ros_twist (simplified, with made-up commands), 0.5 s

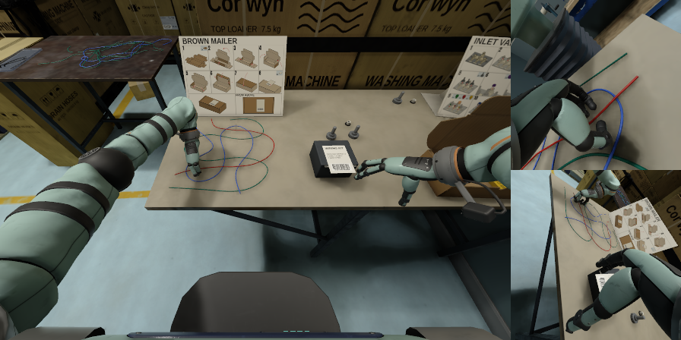R 326 -281 1051, 0 -1 -100, 71 71 0, 81, tips 12 -10 103, 18 90 104, 4 89 105. L 506 208 877, 0 0 -100, 96 29 0, 12, tips 14 -22 90, 15 -56 91, 5 -36 62. Base. Head 0 49. Camera 109 -2 1411, 60 0 -80, 0 -100 0

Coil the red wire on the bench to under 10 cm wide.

right_twist: {linear: {x: 0.000, y: 0.000, z: 0.000}, angular: {x: 0.00, y: 0.00, z: 0.00}}
right_gripper: {position: 0.081}
right_thumb: {thumb_x: 0.000, thumb_y: 0.000, thumb_z: 0.000}
right_index: {index_x: 0.000, index_y: 0.000, index_z: 0.000}
right_middle: {middle_x: 0.000, middle_y: 0.000, middle_z: 0.000}
left_twist: {linear: {x: -0.001, y: 0.000, z: 0.000}, angular: {x: 0.00, y: 0.00, z: 0.00}}
left_gripper: {position: 0.004}
left_thumb: {thumb_x: 0.000, thumb_y: -0.005, thumb_z: 0.000}
left_index: {index_x: 0.001, index_y: 0.010, index_z: 0.000}
left_middle: {middle_x: 0.000, middle_y: 0.000, middle_z: 0.000}
cmd_vel: {linear: {x: 0.000, y: 0.000}, angular: {z: 0.000}}
head: {pan: 0.00, tilt: 0.00}
